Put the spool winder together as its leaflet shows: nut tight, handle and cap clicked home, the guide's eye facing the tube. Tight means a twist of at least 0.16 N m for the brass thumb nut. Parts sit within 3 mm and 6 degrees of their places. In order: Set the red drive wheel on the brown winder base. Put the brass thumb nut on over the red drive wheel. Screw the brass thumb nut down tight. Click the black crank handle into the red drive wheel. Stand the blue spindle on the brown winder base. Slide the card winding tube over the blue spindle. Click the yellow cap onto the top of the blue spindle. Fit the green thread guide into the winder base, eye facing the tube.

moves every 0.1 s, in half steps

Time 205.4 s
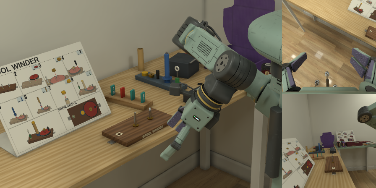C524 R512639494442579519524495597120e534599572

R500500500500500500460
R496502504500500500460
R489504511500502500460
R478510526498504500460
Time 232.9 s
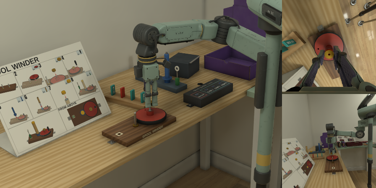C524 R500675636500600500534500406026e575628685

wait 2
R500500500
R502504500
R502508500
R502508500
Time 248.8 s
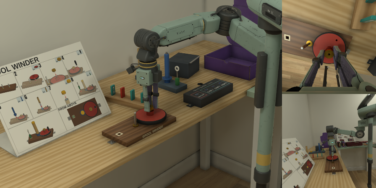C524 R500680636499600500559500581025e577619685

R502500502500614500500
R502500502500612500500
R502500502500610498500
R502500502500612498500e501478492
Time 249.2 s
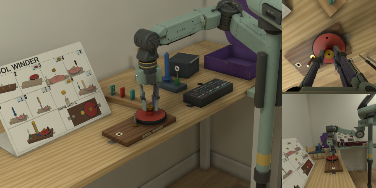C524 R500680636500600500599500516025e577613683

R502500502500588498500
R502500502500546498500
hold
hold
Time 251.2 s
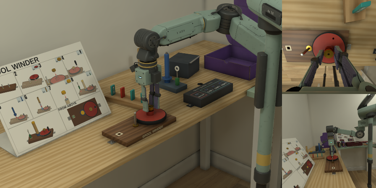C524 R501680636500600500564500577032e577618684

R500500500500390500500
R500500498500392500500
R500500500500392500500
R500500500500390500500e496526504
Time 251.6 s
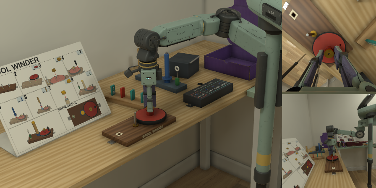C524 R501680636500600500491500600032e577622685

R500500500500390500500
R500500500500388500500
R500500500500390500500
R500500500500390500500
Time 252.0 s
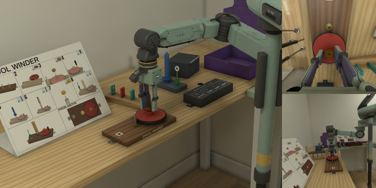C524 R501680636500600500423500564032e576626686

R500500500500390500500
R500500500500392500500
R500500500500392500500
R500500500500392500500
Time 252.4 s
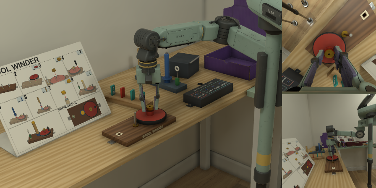C524 R501680636500600499400500490032e576629686

R500500500500394500500
R500500500500426500500e496516500
R500500500500466500500
hold
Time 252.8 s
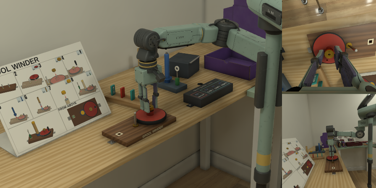C524 R501680636500600499419500442032e575632686

R500500500500500500488
hold
R500500500
hold
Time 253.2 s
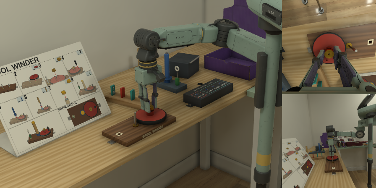C524 R501680636500600499419500442026e575632686

hold
R500500500500500500492
R500500500500504500500
R500500500500536500500
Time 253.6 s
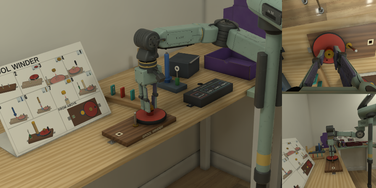C524 R501680636500600499418500442026e575632686

R500500500500576500500
R500500500500602500500
R500500500500610500500
R500500500500610500500
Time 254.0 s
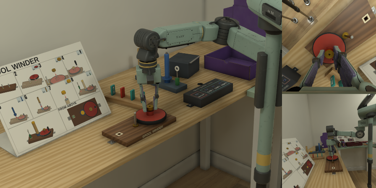C524 R501680635500600499400500503026e576629686

R500500502500608500500
R500500502500610500500
R502500502500610500500e500490498
R502500502500612498500
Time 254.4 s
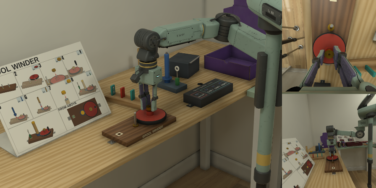C524 R500680635499600499431500573026e576626686

R502500502500608498500
R502500502500608498500
R502500502500610498500
R502500500500610498500
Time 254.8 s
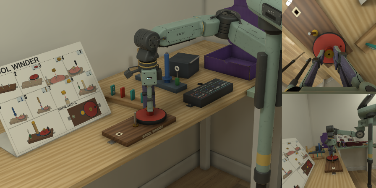C524 R500680635499600500502500600026e576622685

R502500500500610500500
R502500500500610500500
R502500500500608498500
R504500500500610498500e502482496
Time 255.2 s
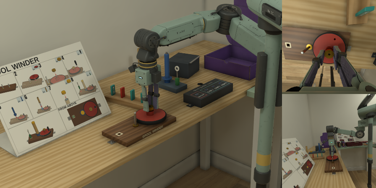C524 R500680636499600500572500569026e577617684

R504500500500610500500
R504500500500610498500
R502500500500608498500
R502500500500574500500
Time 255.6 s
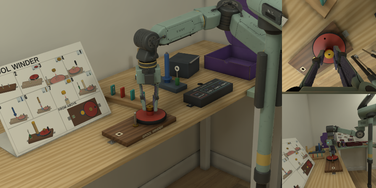C524 R500680636500600500600500499026e577612683

R502500500500532500500
hold
hold
R502500500500500498510
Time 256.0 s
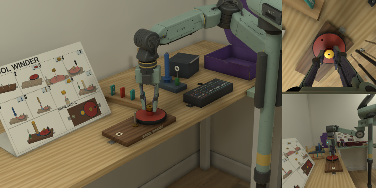C524 R500680636500600500599500484026e578611682

R502500500500500498506
hold
hold
R500500498500482500500
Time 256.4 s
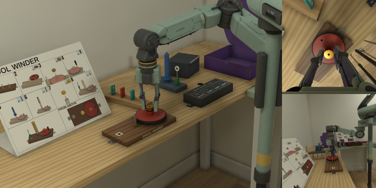C524 R501680636500600500599500484032e577611682

R500500498500442500500
R500500500500408500500
R500500500500392500500
R500500500498390500500
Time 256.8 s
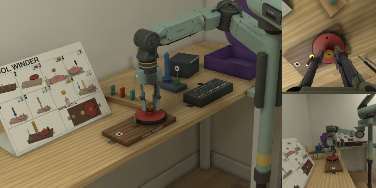C524 R501680636500600501593500538032e577615683

R500500500500388500500
R500500500500390502500
R500500498500388500500
R500502500500390500500e495532506
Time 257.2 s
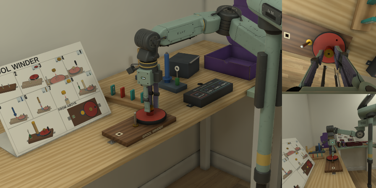C524 R501680636500600500538500593032e577619685

R498500500500392500500
R500502500500388500500
R500500500500388500500
R500500500500390500500
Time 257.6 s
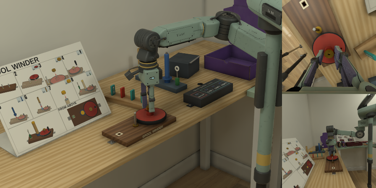C524 R501680636499600500462500592032e576624685

R500500500500390500500
R500500500500388500500
R500500500500390500500
R500500500500390500500
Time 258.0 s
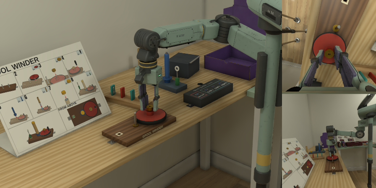C524 R501680636500600499407500538032e576627686

R500500500500392500500
R500500500500392500500
R500500500500390500500
R500500500500406500500e496516500
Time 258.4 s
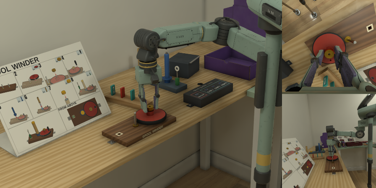C524 R501680636500600499407500462032e575630686

R500500500500444500500
hold
hold
R500500500500502500488
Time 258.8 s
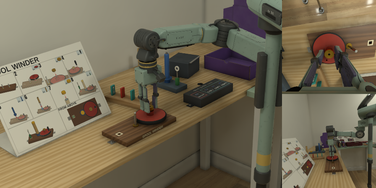C524 R501680636500600499420500441032e575632686

hold
hold
hold
hold
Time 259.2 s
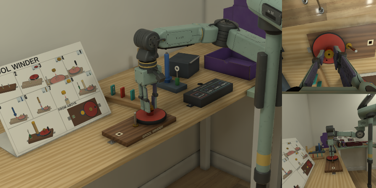C524 R501680636500600499419500441026e575632686

R500500500500500500492
R500500500500516500500
R500500500500556500500
R500500500500592500500
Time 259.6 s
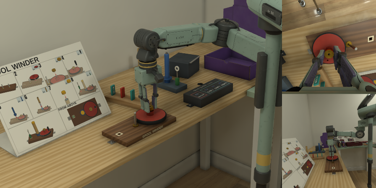C524 R501680636500600499410500456026e575631686

R502500500500606500500
R502500500500608500500
R502500500500608498500e500488498
R502500500500610498500
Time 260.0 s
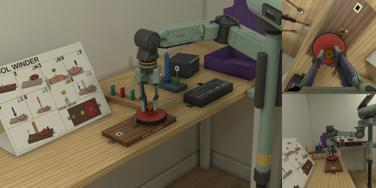C524 R500680635499600499405500530026e576628686

R502500500500610498500
R502500500500610498500
R502500500500608498500e500488498
R502500500500608498500
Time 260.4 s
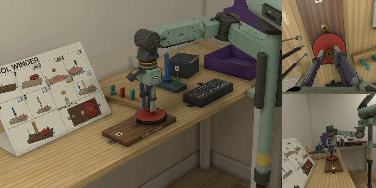C524 R500680636499600500454500589026e576625685

R502500500500610498500
R502500500500610500500
R502500500500612500500
R502500500500612498500
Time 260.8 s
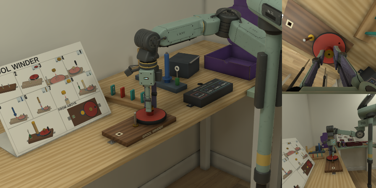C524 R500680636499600500530500595026e577621685

R502500500500608498500
R502500500500610498500e502482496
R502500500500608500500
R502500500500608500500
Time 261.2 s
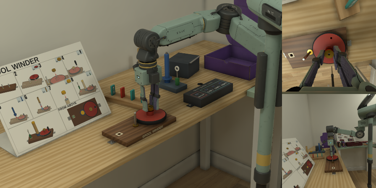C524 R500680636499600500588500547026e577616684

R502500500500612498500
R502500500500594498500
R502500500500554500500
hold
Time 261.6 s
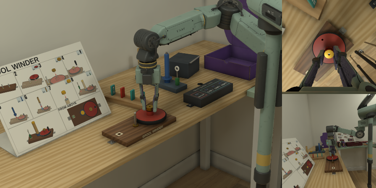C524 R500680636500600500599500486026e578612682

hold
R502500500500498500510
R502500500500498498506
hold
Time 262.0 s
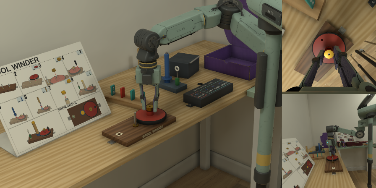C524 R501680636500600500599500486030e578612682

R500500498500500500500
R500500498500498500500
R500500500500464500500
R498500500500422500500
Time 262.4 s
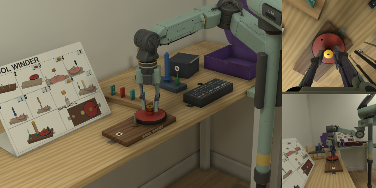C524 R501680636500600500600500495032e577612682

R500500500500398500500
R500500500500392500500
R500500500500392500500
R500502500500390500500e497532508
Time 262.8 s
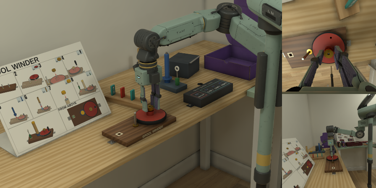C524 R501680636500600500577500564032e577617684

R500500500500388500500
R500502500500388500500
R500500500500390500500
R500500500500392500500
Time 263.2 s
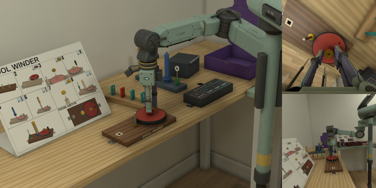C524 R501681636500600500509500600032e577622685

R500500500500390500500
R500500500500390500500
R500500500500390500500
R500500500500388500500
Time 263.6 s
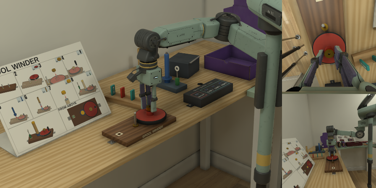C524 R501680636499600500436500577032e576626686

R500500500500390500500
R500500500500390500500
R500500500500390500500
R500500500500392500500e494520499
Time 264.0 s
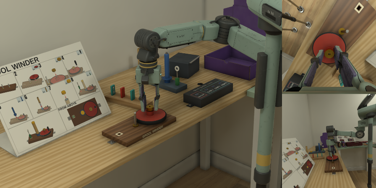C524 R501680636499600499400500509032e576629686

R500500500500392500500
R500500500500394500500
R500502500500426500500
R500500500500464500500
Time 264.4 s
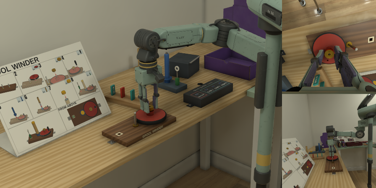C524 R501680636500600499417499444032e575632686

R500500500
R500500500500500500485
hold
hold
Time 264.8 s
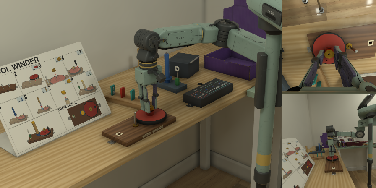C524 R501680636500600499420499440027e575632686

hold
hold
hold
R500500500502504500500
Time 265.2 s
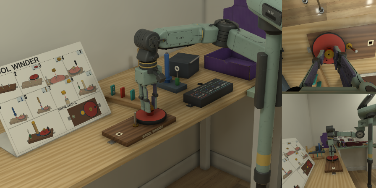C524 R501680636500600499420499441026e575632686

R500500500500536500500
R500500500500576500500
R500500500500602498500
R500500500500608498500
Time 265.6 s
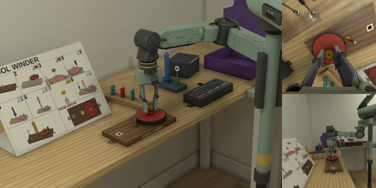C524 R501681635500600499402499482026e575630686

R500500500500610500500e502492500
R500500502500610500500
R500500502500608498500
R502500502500608498500
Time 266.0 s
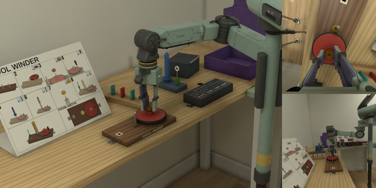C524 R500681635499600500418500557026e576627686

R502500502500608500500
R502500502500608498500
R502500502500610498500
R502500502500612498500e502486498
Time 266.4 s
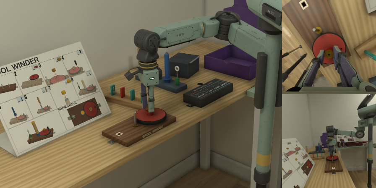C524 R500681635499600500481500598025e576623685

R502500502500610500500
R502500500500610500500
R502500500500612500500
R502500500500608498500
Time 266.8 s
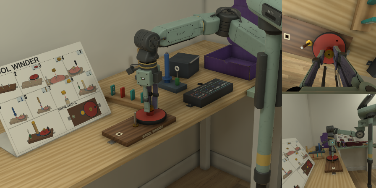C524 R500681636499600500556500583025e577620684

R504500500498610498500
R504500500500608500500
R504500500500610500500
R502500500500608500500e502482496
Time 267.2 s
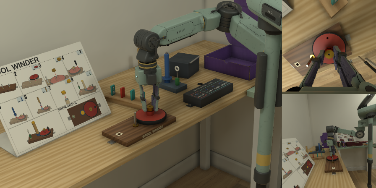C524 R500681636500600500598500519025e577614683

R502500500500574500500
R502500500500534500500
hold
hold
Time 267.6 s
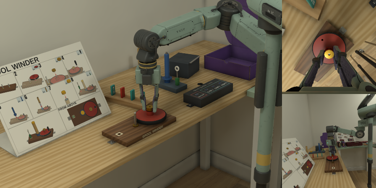C524 R500681636500600500599500487026e577613683

R502500500500502500517
hold
hold
hold
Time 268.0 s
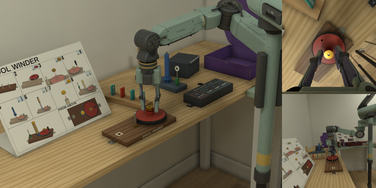C524 R501681636500600500599500486040e578613683

R500500498
hold
R500496500
R501484506
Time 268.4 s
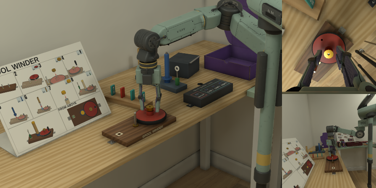C524 R501680636500600500599500486043e578613683

R506468519500498500493
R514454543500494498500
R524448568504484498500
R534446591508466501500
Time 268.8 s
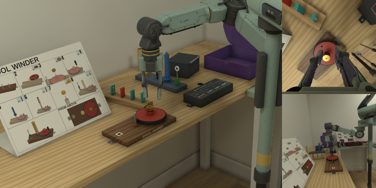C524 R504671646500600502600500494036e584609685

R539448604512450501500
R538452610514442501500
R535460604514440501500
R533464599516438503500
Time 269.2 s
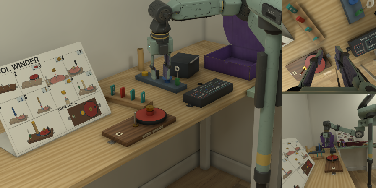C524 R512661668496599511594500535036e599607689

R530468593516440505500
R528472589513440507500
R528474589511438509500
R526478587511438511500e573536517
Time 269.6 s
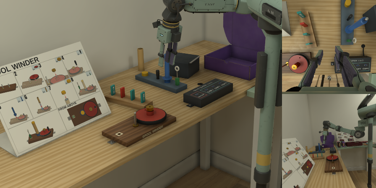C524 R518655686484598515570501571036e614610692

R524478585511440511500e567540514
R522480586509440513500
R524482589507438513500
R522486590507438515500
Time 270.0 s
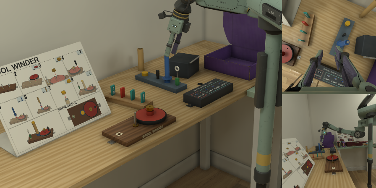C524 R523651704469595510534501594036e627618695

R520490592505438514500
R517494594503440514500
R513504596501440514500
R507518601501440514500
